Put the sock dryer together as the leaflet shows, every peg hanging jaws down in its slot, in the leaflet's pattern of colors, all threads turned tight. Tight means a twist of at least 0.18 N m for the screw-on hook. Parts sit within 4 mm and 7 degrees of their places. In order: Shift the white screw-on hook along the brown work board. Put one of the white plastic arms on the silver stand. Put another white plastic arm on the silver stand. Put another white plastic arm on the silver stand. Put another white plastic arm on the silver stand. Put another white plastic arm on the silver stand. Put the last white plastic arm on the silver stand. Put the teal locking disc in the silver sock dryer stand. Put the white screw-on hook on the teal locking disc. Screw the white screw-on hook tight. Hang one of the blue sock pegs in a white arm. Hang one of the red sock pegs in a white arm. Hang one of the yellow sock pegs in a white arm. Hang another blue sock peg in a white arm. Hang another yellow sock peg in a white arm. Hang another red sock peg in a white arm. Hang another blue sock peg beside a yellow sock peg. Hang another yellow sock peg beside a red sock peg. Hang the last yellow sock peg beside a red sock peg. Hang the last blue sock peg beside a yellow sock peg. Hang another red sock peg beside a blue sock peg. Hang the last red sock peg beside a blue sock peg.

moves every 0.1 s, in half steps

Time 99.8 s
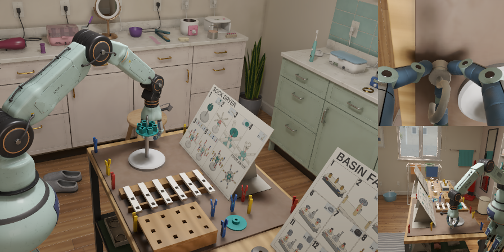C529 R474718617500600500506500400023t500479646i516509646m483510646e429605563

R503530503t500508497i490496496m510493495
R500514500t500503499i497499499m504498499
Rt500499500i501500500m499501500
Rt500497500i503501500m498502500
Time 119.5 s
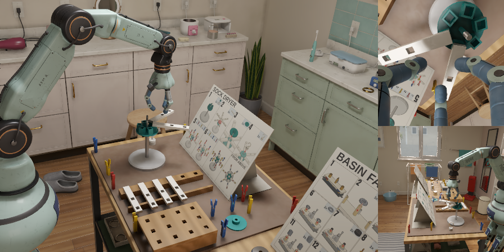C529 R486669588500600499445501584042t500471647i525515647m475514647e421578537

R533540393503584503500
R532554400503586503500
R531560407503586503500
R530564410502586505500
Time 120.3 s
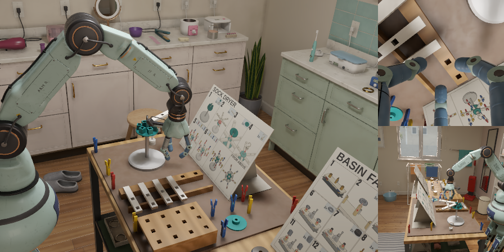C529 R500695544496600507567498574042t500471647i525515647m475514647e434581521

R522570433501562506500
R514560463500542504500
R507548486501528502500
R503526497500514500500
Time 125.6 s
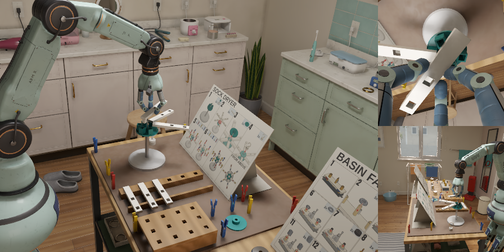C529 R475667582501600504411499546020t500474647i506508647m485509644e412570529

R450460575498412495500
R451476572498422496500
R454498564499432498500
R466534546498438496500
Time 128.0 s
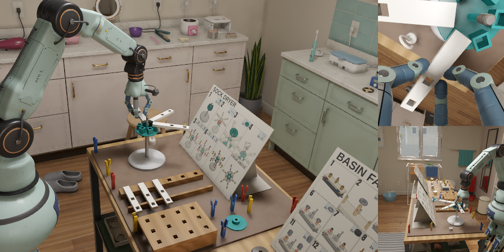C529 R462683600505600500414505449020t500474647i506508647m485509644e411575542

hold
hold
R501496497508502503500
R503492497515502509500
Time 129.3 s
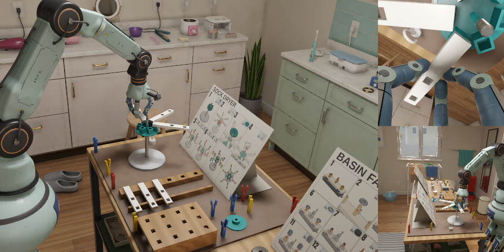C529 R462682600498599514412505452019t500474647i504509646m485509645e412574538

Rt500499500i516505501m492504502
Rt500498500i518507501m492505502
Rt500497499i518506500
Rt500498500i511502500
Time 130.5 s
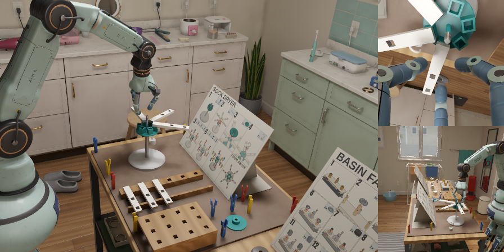C529 R467670591498599514401500486042t500472647i525515646m475515647e410570532

R546474416495588513500
R546488416495592513500
R543504421495592513500
R541522425495592513500
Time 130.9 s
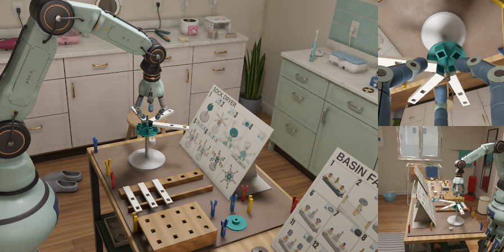C529 R477669573497599512416491553042t500472647i525515646m475515647e411568524

R536536429495592513500
R530548436494592511500
R526554440494590511500
R524556441494590511500
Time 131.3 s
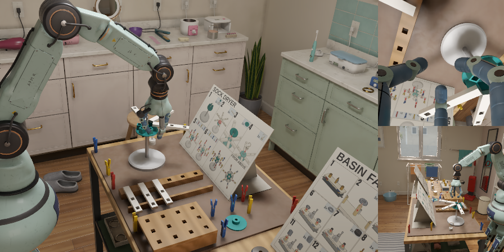C529 R483680558496599511471488595042t500472647i525515646m475515647e417571522

R522556437494594511500
R520556436496594511500
R517554431495590509500
R517556425493592510500
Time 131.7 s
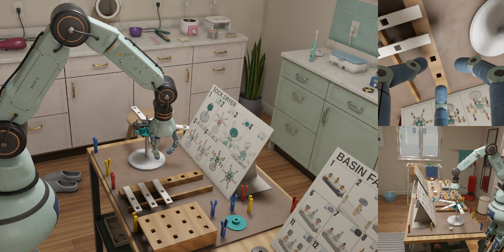C529 R488692543496599511541492591042t500472647i525515646m475515647e425574519

R517558425494590511500
R515564427495586509500
R511564442494574507500
R505554467496552506500
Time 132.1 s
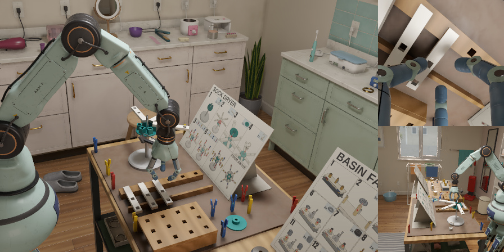C529 R490704530495599510583498556042t500472647i525515646m475515647e433579514

R502536486497530503500
R500516496498512501500
hold
hold
hold
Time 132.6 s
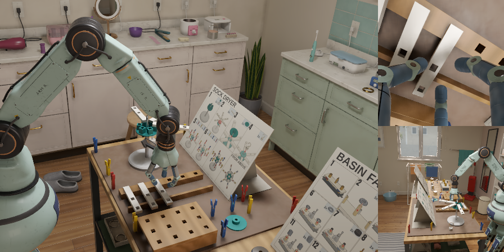C529 R490709528495599510590500544042t500472647i525515646m475515647e436582514

R501520502499498498500
R501540502
R501544502
R501538502
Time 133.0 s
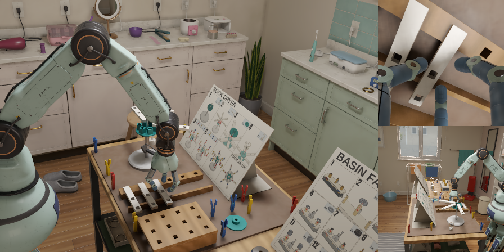C529 R491716529495599509589500545042t500472647i525515646m475515647e440585515

R500522500
hold
hold
Rt500506500i496498500m504497500
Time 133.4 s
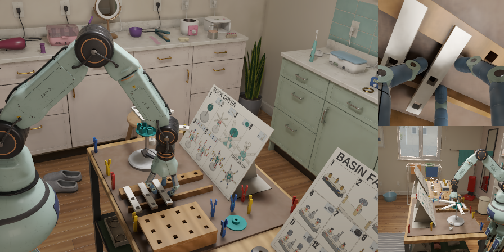C529 R490719529495599509589500545042t500472647i525515646m475515647e441587515

hold
Rt500506499i496497500m504497500
Rt500506499i496497500m504498500
Rt500501500i496497500m501500500
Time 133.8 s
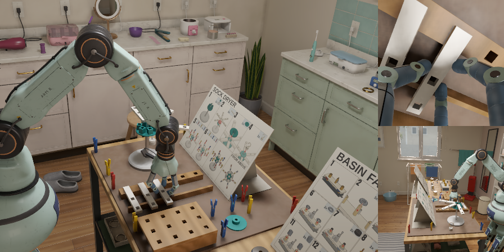C529 R490718529496599509590500545032t500477647i521513647m479513647e441587515

Ri496497500
Rt500503499i498498499m503498499
Rt500507497i495497497m507495497
hold
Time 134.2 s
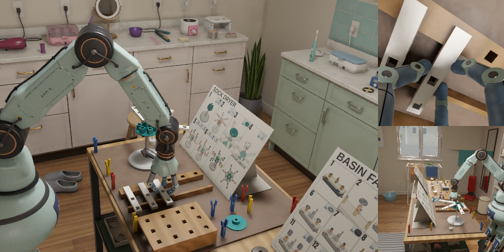C529 R491718529496599509590500545028t500478647i518512646m481512646e441587515

Ri496496498m504496498
Rt500506498m502496499
Ri498495499
hold
R501496502
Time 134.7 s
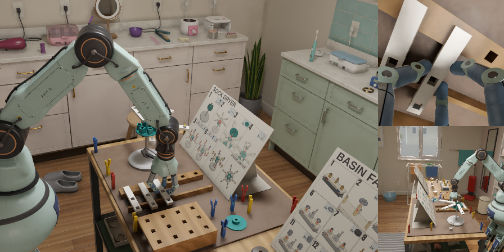C529 R491718529495599509590500545027t500478647i518512646m482512646e441587515

R500480500
R498460501i499496499m501495499
R493444510500512500500
R488434523498526501500
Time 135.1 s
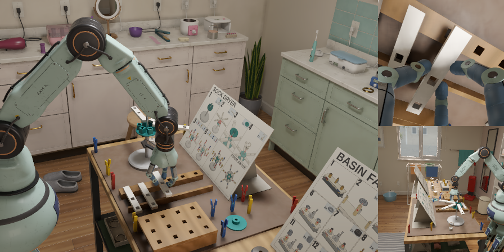C529 R490709530496600509592500539027t500477647i518511646m482511646e436582515

R475426542497546503500
R461416559496564506500
R453418565496574506500
R447422568496580506500
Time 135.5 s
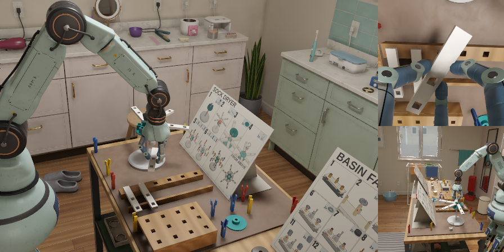C529 R481691543498600507599503490027t500477647i518511646m482511646e422572518

R442424566497584508500
R439428565497584508500
R439432565496584506500
R438436567496584506500
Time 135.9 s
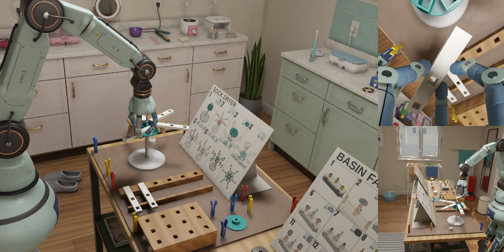C529 R468675557499600505574505433027t500477647i518511646m482511646e407565519

R436440573496584506500
R437444579498584505500
R443460583498578505500
R454482582498568505500
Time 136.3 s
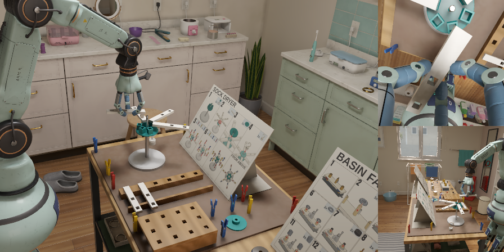C529 R455665574499600503522504403027t500477647i518511646m482511646e398563520

R472516570499554503500
R487542550501542502500i496497498m504497498
R494550527501528502500
R499542507500514500500
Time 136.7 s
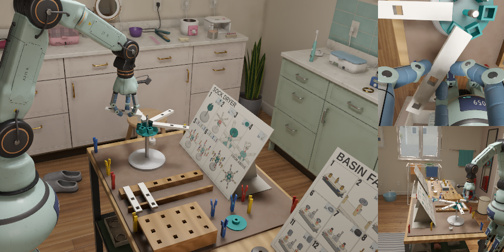C529 R452673584499600503495503400027t500478647i517512646m482512646e401565527

R500522500500506500500
R499506498
Ri498496499m503496499
R500500500
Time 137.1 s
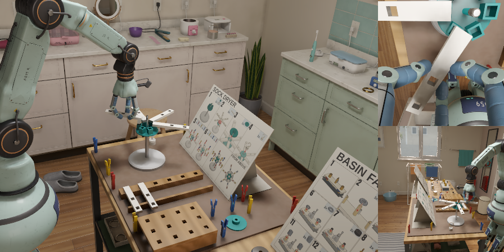C529 R452675583499600503493503400027t500478647i517512646m482512646e402566528

R501500502502500499500
R499502503502500495500
R497502503501500493500
R496502502
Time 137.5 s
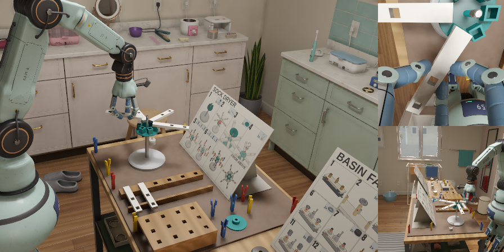C529 R452675584502600504493504400027t500478647i517512646m483512646e401566527

R498504501
R500508500
R500510500
R500512500
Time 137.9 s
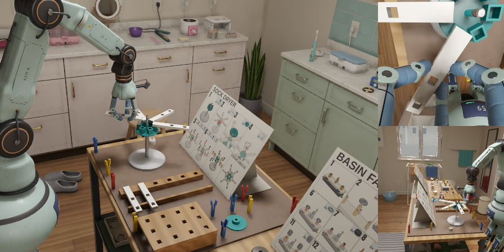C529 R452677584502600504494504400027t500478647i517512646m483512646e402566528

R500514500
R500518500
R500520500
R500518500
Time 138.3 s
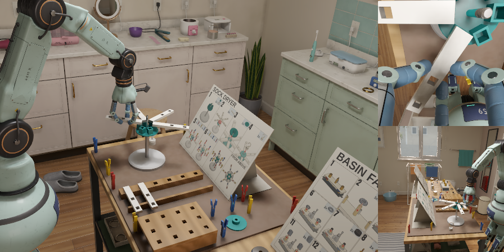C529 R452681584502600504494504400027t500478647i517512646m483512646e403567529

R500516500
Ri498495499m502495499
hold
hold
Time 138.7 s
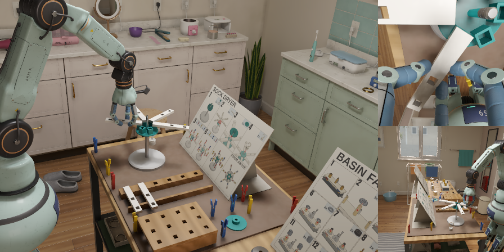C529 R452683584502600504494504400026t500477647i516511646m482511646e404567530

Rt500503499i500498499m501498499
Rt500501500i500500499m500501500
Rt500498500i502501500m498501500
Rt500496500i504502501m496502500
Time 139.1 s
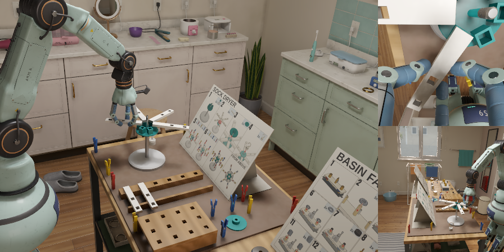C529 R452683584502600504494504400029t500476647i517512645m482513646e404567530

Rt500495500i506502501m494502500
Rt500496499i506502501
Rt500498499i504501500
Ri502500500
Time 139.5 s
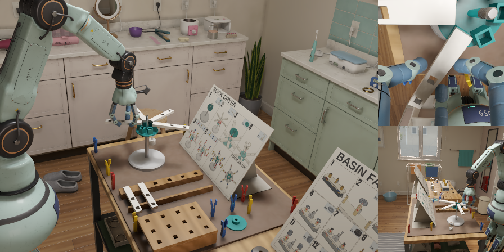C529 R452683584502600504494504400040t500471646i523514646m476514647e404567530

R500490500t500501500m499500500
R500470500
R504458489499490498500t500499500i502500500m499500500
R512456473499476498500t500499500
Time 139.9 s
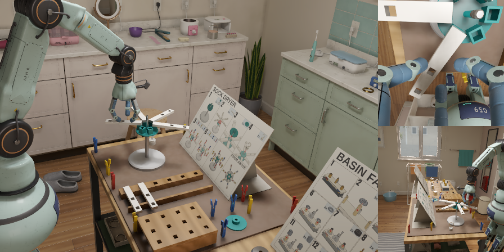C529 R452676583503600504499504400041t500471646i524514646m476514647e402566527

R525468447502456499500
R537488417502436499500
R542510402500424500500
R541530407501418497500
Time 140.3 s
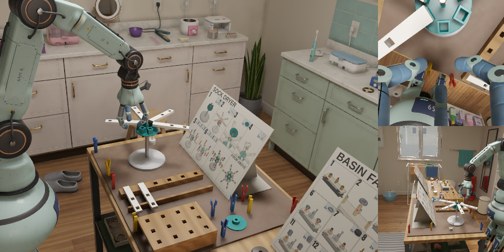C529 R460675565500600506547505412042t500471646i525514646m475515647e401563520

R538544415501416497500
R535554421500414496500
R534560425502414495500
R533562428502414495500
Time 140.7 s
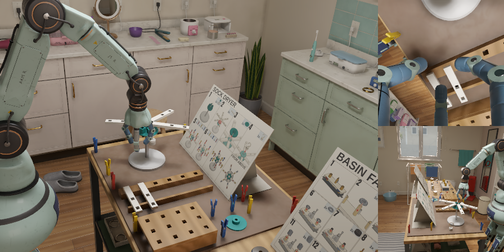C529 R468687548498600508591505458042t500471646i525514646m475514647e408565517

R534560425502414495500
R536560418504414494500
R536558418504420494500
R533558422502426495500
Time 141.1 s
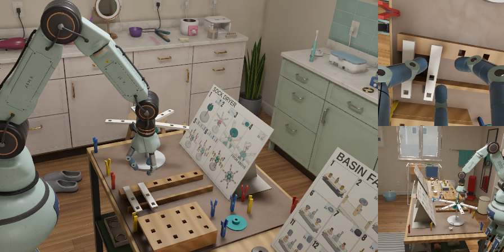C529 R475700530496599510598502519042t500471646i525514646m475515647e421571514

R529554437502440495500
R518544461501460497500
R507530481499478498500
R502514495499490498500
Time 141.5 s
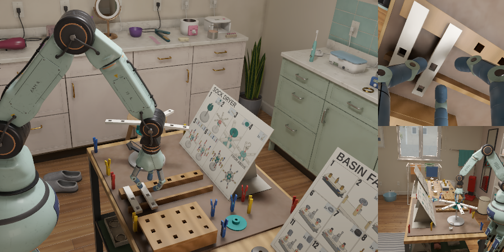C529 R478709522494599510590501544042t500471646i525514646m475515647e430576511

hold
hold
hold
R499520503499500498500
